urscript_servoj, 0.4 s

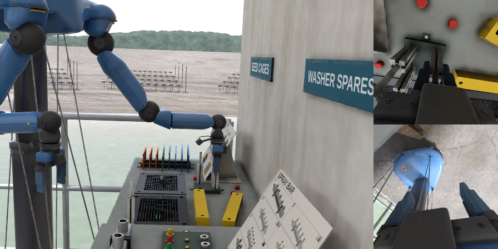R joints 0 -46 143 0 -97 0, 165 -215 995, 0 0 -100, 0 -100 0, 94. L joints 26 30 59 0 -89 -3, 557 449 935, 0 0 -100, 39 -92 0, 25. Torso joints 831. Base. Camera 1091 -1287 1459, -36 92 -17, 93 37 4
servoj([-0.0010, -0.8024, 2.4957, -0.0002, -1.6936, 0.0010]) # right
rq_move(0) # right
servoj([0.4555, 0.5266, 1.0316, 0.0003, -1.5579, -0.0558]) # left
rq_move(186) # left
set_torso([0.831])
set_base([0.000, 0.000, 0.0000])

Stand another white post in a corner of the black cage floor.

servoj([0.4556, 0.5198, 1.1437, 0.0004, -1.6646, -0.0558]) # left
rq_move(216) # left
